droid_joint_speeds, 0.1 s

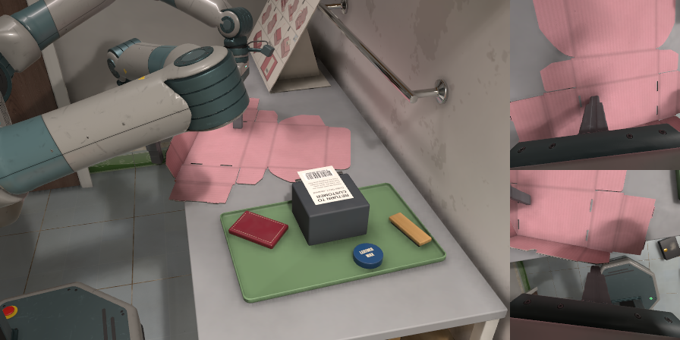R joints 107 14 -97 128 -87 71 -42, 409 48 785, 8 16 -98, -42 -89 -17, 0. L joints 110 34 -120 90 119 -68 20, 639 184 755, -8 -19 -98, -41 -89 20, 0. Torso joints 472. Base. Camera 364 -959 1412, 22 79 -57, 96 -29 -4

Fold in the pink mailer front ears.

[-0.01, 0.23, -0.09, -0.33, 0.10, -0.01, -0.59, 1.00, 0.00, 0.01, 0.00, 0.00, 0.01, -0.01, -0.01, 1.00, -0.005, 0.000, 0.000, 0.00]
